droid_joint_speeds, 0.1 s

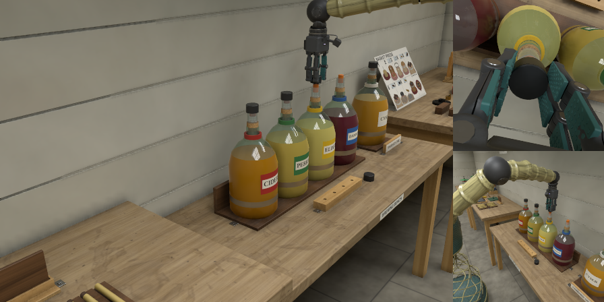R joints 134 29 39 76 -47 -78 20, 872 -278 408, 1 0 -100, -9 100 0, 37. Torso joints 563. Base. Camera -131 1107 770, 69 -63 -36, -68 -73 -3

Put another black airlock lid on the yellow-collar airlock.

[-0.03, 0.00, -0.03, 0.03, -0.01, 0.07, 0.00, 0.74, -0.001, 0.000, 0.000, 0.00]
